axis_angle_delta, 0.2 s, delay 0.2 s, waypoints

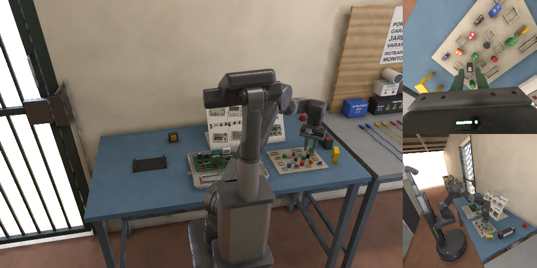R 448 -520 882, -1 0 -100, 63 78 0, 27. Base. Camera -721 185 1771, 84 -12 -53, -16 -99 -3

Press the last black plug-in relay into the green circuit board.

position: 0.0 0.0 -1.5
base: 0.0 0.0 0.1
